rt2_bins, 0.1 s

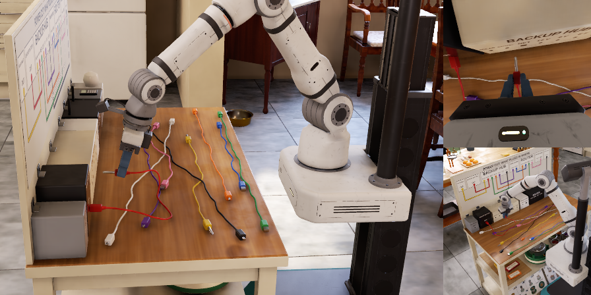R 627 217 832, 28 -1 -96, -3 -100 0, 14. Base. Camera 555 1654 1471, -11 -92 -37, -99 11 3

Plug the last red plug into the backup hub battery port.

0 129 130 124 127 128 129 255 128 128 128
